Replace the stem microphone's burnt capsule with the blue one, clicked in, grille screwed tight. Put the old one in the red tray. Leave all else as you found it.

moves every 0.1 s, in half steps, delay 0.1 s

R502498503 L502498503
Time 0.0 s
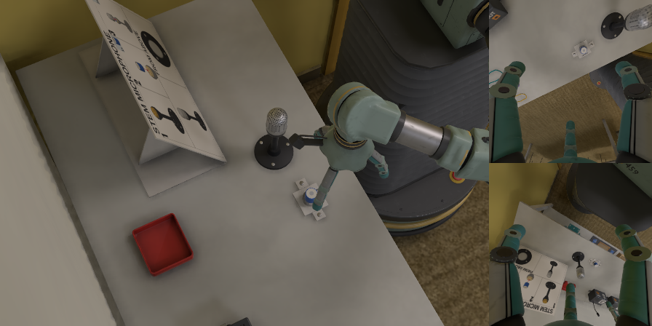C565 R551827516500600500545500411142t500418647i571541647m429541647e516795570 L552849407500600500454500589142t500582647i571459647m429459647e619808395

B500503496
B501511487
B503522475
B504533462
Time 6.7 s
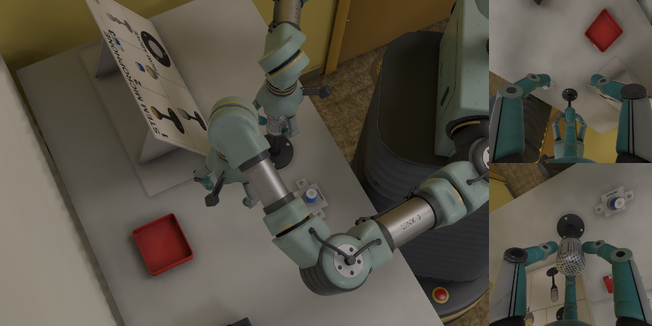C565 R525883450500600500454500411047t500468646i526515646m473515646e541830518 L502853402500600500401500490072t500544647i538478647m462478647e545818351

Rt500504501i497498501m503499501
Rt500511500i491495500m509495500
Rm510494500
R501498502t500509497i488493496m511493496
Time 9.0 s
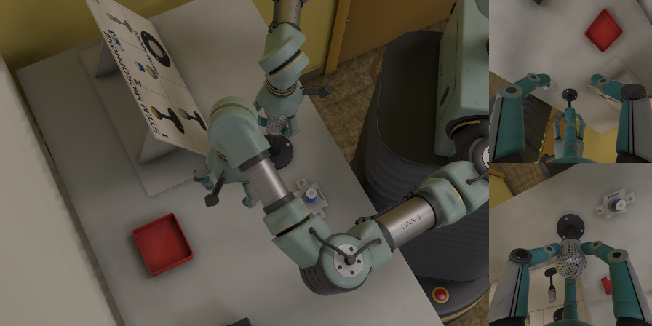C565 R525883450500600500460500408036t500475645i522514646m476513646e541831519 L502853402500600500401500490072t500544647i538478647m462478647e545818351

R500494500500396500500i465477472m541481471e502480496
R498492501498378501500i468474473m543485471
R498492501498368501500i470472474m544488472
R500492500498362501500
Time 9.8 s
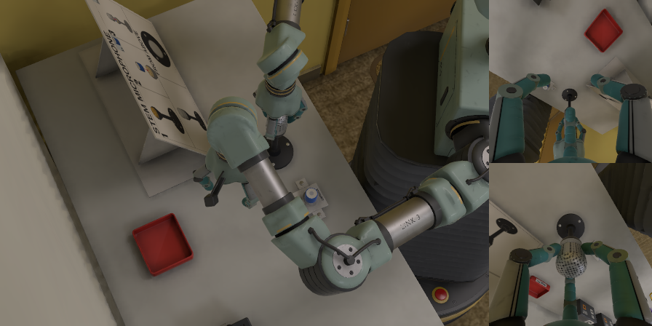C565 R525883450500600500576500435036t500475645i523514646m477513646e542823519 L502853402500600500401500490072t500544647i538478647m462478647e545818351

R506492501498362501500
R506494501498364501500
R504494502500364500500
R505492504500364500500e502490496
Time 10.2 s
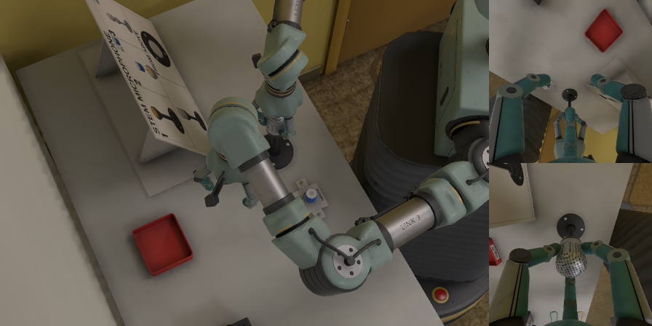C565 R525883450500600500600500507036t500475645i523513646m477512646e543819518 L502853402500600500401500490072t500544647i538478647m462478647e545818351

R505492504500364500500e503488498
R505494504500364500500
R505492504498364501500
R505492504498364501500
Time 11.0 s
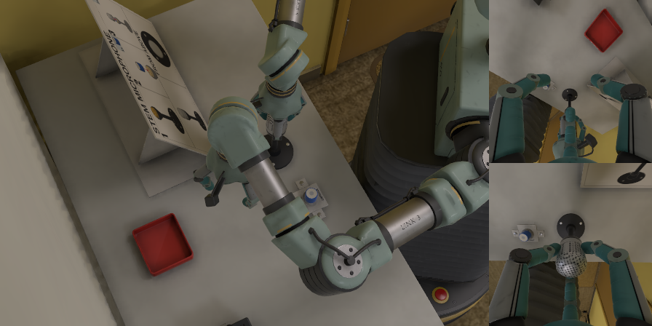C565 R525883450500600500496500600036t500475645i523513646m478513646e545814517 L502853402500600500401500490072t500544647i538478647m462478647e545818351

R502492503498364501500t500530483i462476470m539483472
R502492503500364500500
R501492502500364500500
R501492502500364500500
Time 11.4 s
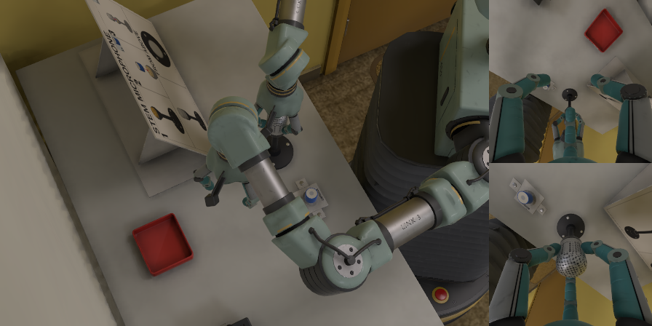C565 R525883450500600500427500569036t500475645i524513646m478513646e545812517 L502853402500600500401500490072t500544647i538478647m462478647e545818351

R501492502500364500500
R501492502500366500500t500523488i470480480m530485481
R503492500500384500500t500508497i489492496m512495496
R503492500500412500500t500499500i501500500m499500500
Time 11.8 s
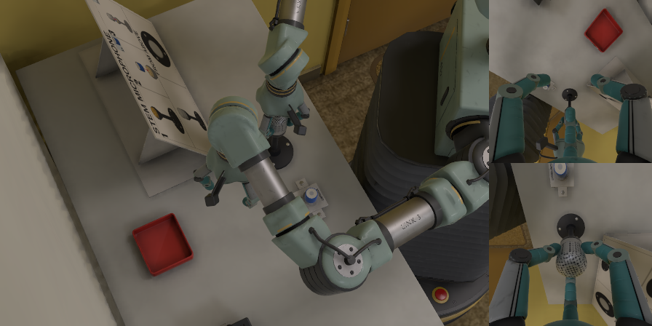C565 R525883450500600500400500499036t500475645i524513646m478513646e546810516 L502853402500600500401500490072t500544647i538478647m462478647e545818351

R503494500500466500500t500498500i501501500m499502500
R503494500500518500500t500498500i502501500m498502500
R503498500500574500500t500497500i503502500m498502500
R504498502500612500500t500495500i504503500m496503500e494516502
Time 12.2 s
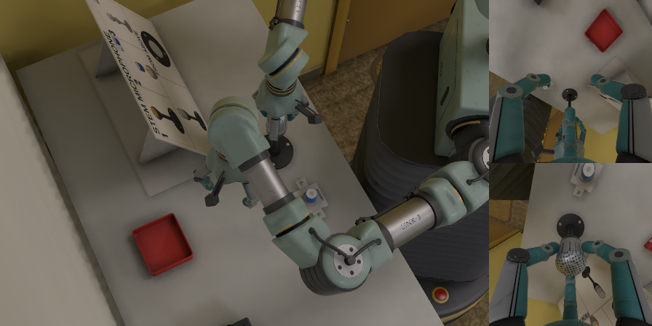C565 R525882450500600500405500469042t500472646i526514647m475514646e546809516 L502853402500600500401500490072t500544647i538478647m462478647e545818351

R504500502500634500500t500494500m496502500
R502498503500644500500t500497500
R504498502500646500500
R504498502500646500500
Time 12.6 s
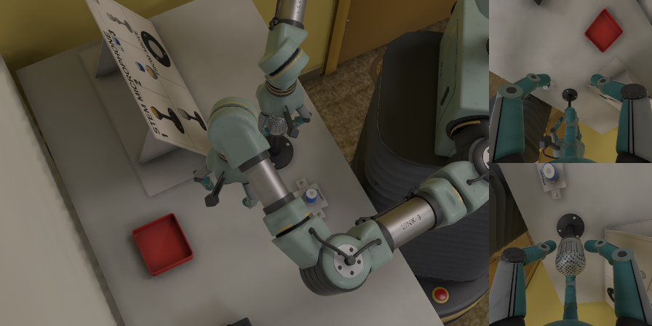C565 R525882450500600500406500535052t500466646i529517647m471517646e545811516 L502853402500600500401500490072t500544647i538478647m462478647e545818351

R504498502500646500500
R501498502500646500500
R501498502500648500500
R501498502500648500500
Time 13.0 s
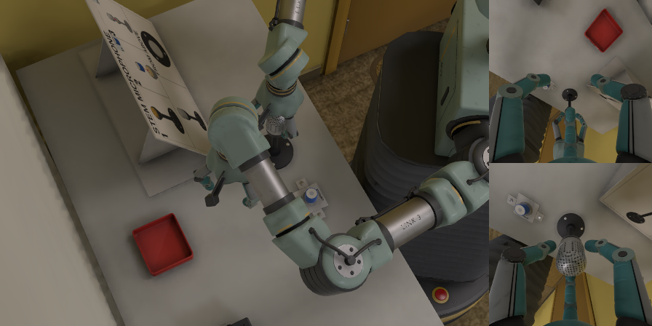C565 R525882450500600500463500593052t500466646i529517647m471517646e545812517 L502853402500600500401500490072t500544647i538478647m462478647e545818351

R504498502500648500500
R504498502500646500500e493524505
R504498502500646500500
R503496500500646500500
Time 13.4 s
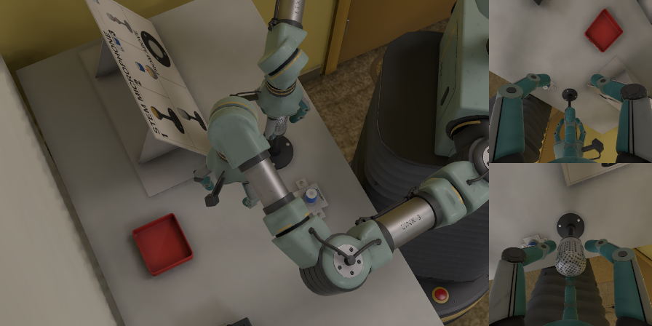C565 R525882450500600500544500590052t500466646i529517647m471517646e544815517 L502853402500600500401500490072t500544647i538478647m462478647e545818351

R501498502500648500500
R503498500500648500500
R504498502500648500500
R504498502500646500500
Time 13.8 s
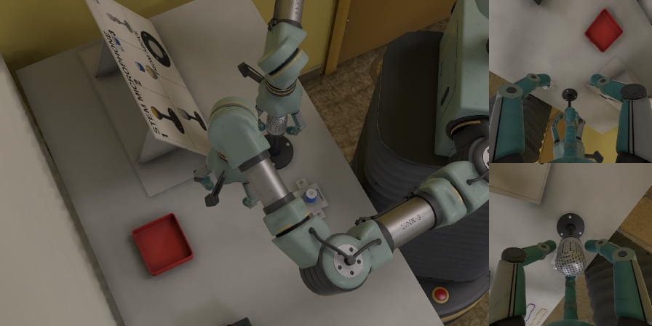C565 R525882450500600500596500528052t500466646i529517647m471517646e543818518 L502853402500600500401500490072t500544647i538478647m462478647e545818351

R504496502500646500500
R501496502500646500500e493530497
R503496500500648500500
R501498502500648500500
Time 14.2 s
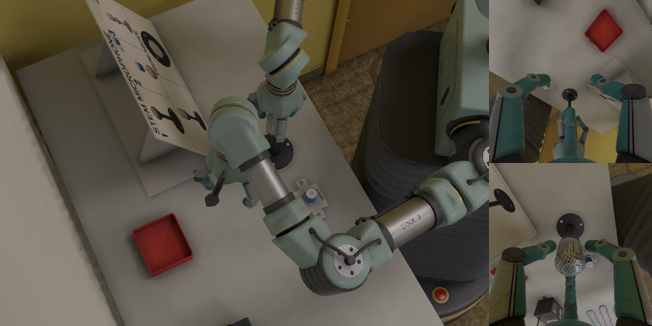C565 R525882450500600500586500448052t500466646i529517647m471517646e543821519 L502853402500600500401500490072t500544647i538478647m462478647e545818351

R503498500500648500500
R504498502500646500500t500503500i496498500m503498500
R504498502500646500500t500504500m504498500
R504498502500638500500i496498500m504498500
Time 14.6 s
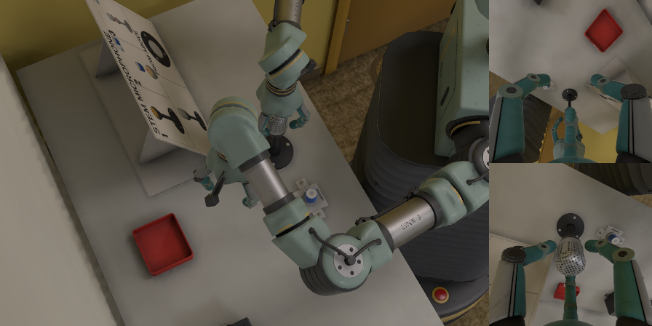C565 R525882450500600500519500402051t500467646i529517647m471517646e542826518 L502853402500600500401500490072t500544647i538478647m462478647e545818351

R501498502500602500500t500504500i496497500m504498500
Rt500504500i496498500m504498500
Rm499500500
R504498502t500509497i486492494m513492495
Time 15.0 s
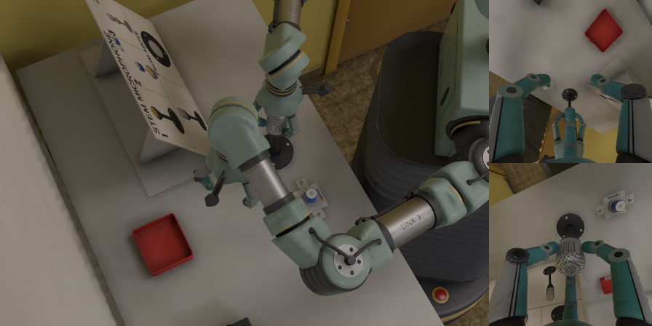C565 R525882450500600500457500410042t500471646i525514647m475515647e541830518 L502853402500600500401500490072t500544647i538478647m462478647e545818351

Rt500520491i473485485m526484486
Rt500523489i469483481m530482482
R504496502500478500500t500520491i474485485m527485485
R502496503500436500500t500518492i476486486m525486486
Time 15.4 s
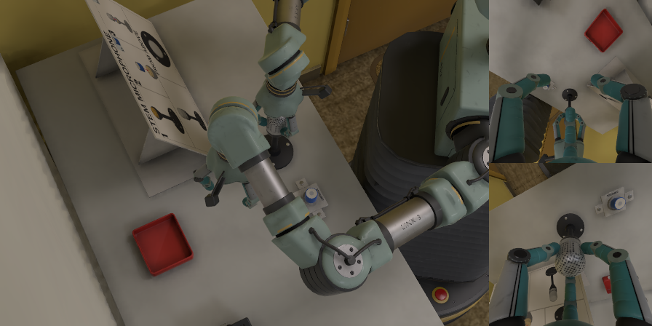C565 R525883450500600500455500411037t500473646i523513646m477513646e541830518 L502853402500600500401500490072t500544647i538478647m462478647e545818351

R502496503500396500500i476486487m524487487
R504496502500374500500t500517492i477486487
R504496502500366500500t500517493m523487488
R504496502500364500500i477487488
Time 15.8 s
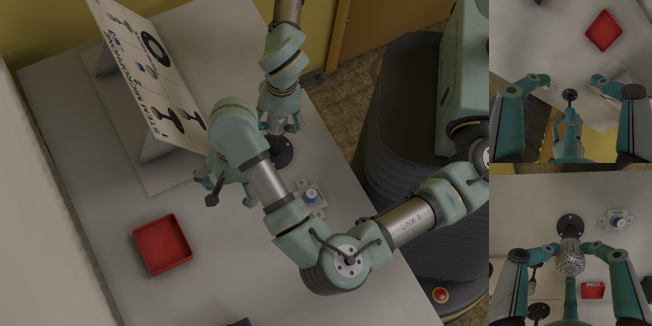C565 R525883450500600500500500400037t500473645i523513646m477514646e542827518 L502853402500600500401500490072t500544647i538478647m462478647e545818351

R504496502500364500500e503482498
R503496500500364500500
R503496500500362500500
R503496500500362500500
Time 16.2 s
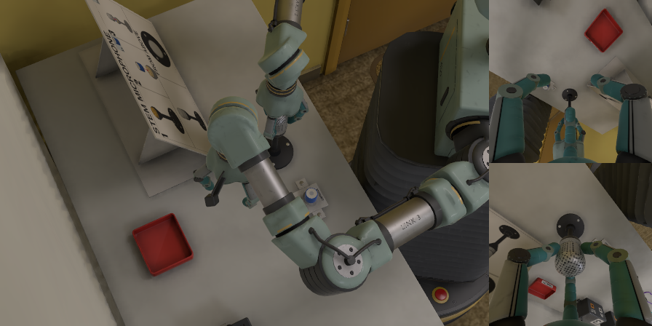C565 R525882450500600500569500428037t500473646i523513646m477513646e542823518 L502853402500600500401500490072t500544647i538478647m462478647e545818351

R503496500500362500500
R503496500500364500500
R504496502500364500500
R504496502498362501500
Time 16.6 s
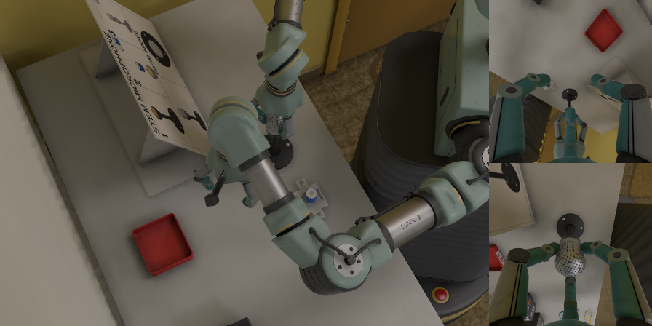C565 R525882450500600500600500497037t500473646i523513646m477513646e543819518 L502853402500600500401500490072t500544647i538478647m462478647e545818351

R504496502498362501500
R504496502500362500500
R503496500500364500500
R503496500500364500500t500516493m522488488
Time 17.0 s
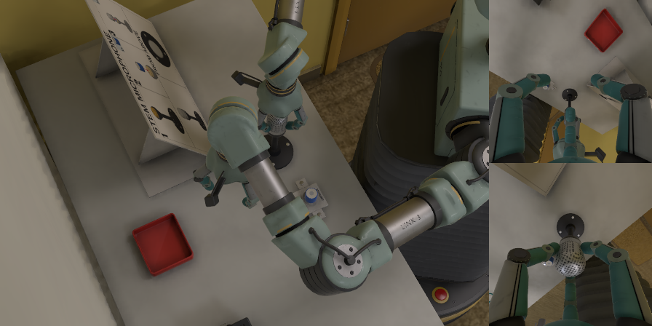C565 R525882450500600500573500568037t500473646i523513646m477513646e544816518 L502853402500600500401500490072t500544647i538478647m462478647e545818351

R503496500498364501500
R504496502498362501500
R504496502498362501500
R504494502500362500500
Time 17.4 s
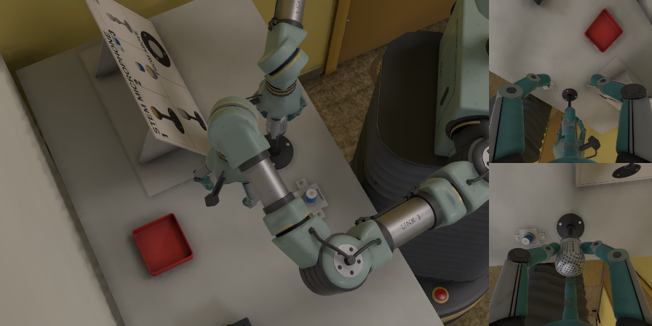C565 R525882450500600500505500600037t500473646i523513646m477514646e545813517 L502853402500600500401500490072t500544647i538478647m462478647e545818351

R504494502501364502500
R504496502501364502500
R504496502500364500500
R504494502500362500500
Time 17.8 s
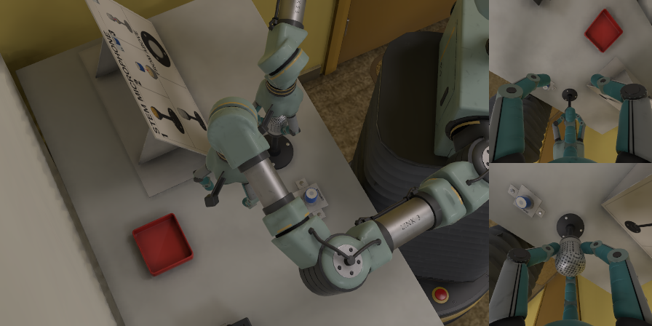C565 R525882450500600500434500575037t500473646i523513646m477514646e546811517 L502853402500600500401500490072t500544647i538478647m462478647e545818351

R504494502500362500500
R504494502500362500500
R504496502500376500500t500509497i487493495m512493495
R504496502500396500500t500499500i499500500m501500500
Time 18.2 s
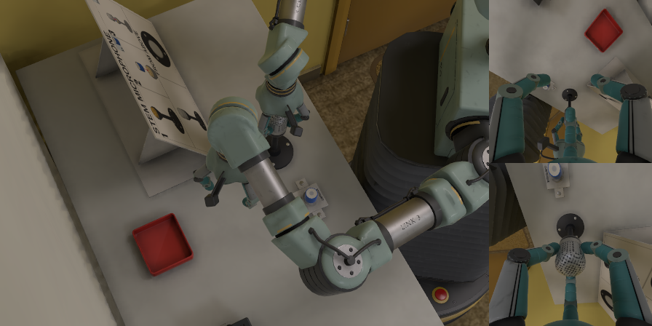C565 R525882450500600500400500507038t500473646i523513646m477514646e546809516 L502853402500600500401500490072t500544647i538478647m462478647e545818351

Rt500498500i501501500m499501500
R504496502500490500500t500497500i502501500m498501500
R503496500500546500500t500497500i503501500m498501500e496512501
R503498500500596500500m498501500
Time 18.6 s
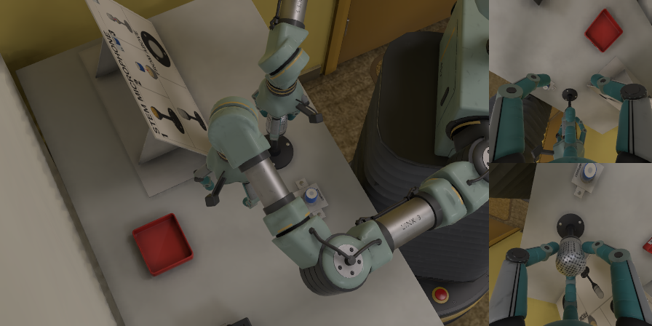C565 R525882450500600500406500465043t500471646i525515647m475515646e546809516 L502853402500600500401500490072t500544647i538478647m462478647e545818351

R501498502500626500500i503501500m498501500
R502498503500640500500t500498500m498501500
R501498502500644500500i502501500m498501500
R504498502500646500500t500498501
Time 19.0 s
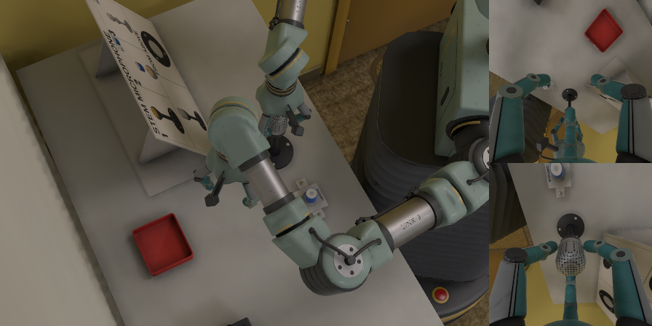C565 R525882450500600500403500524048t500468646i528516647m473516646e546810516 L502853402500600500401500490072t500544647i538478647m462478647e545818351

R504498502500648500500i501501500
R504498502500648500500m499500500
R501498502498648501500
R501498502500646500500
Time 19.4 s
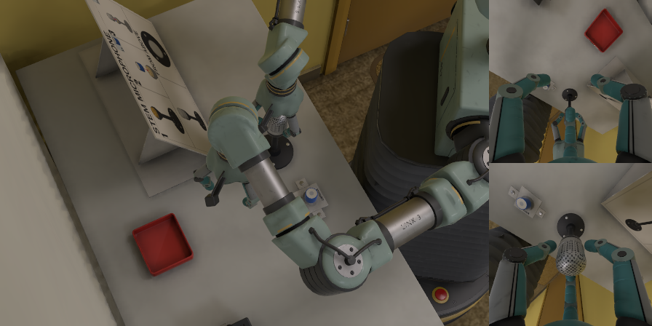C565 R525882450500600500452500588051t500466647i529517647m471517646e545812517 L502853402500600500401500490072t500544647i538478647m462478647e545818351

R501496502500646500500e494520502
R504496502500646500500
R504498502500648500500
R504498502500648500500
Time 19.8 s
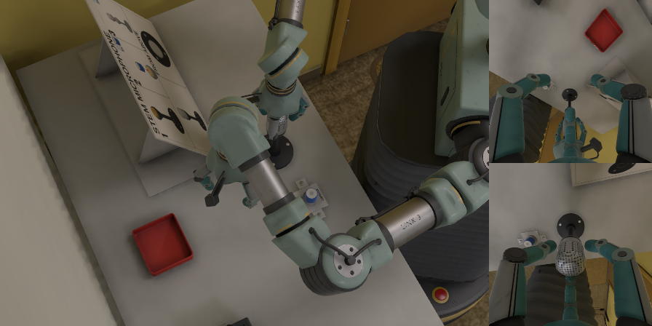C565 R525882450500600500533500594052t500466647i530517647m471517647e545814517 L502853402500600500401500490072t500544647i538478647m462478647e545818351

R503498500500648500500
R501498502500646500500
R503498500500646500500
R502496503500646500500
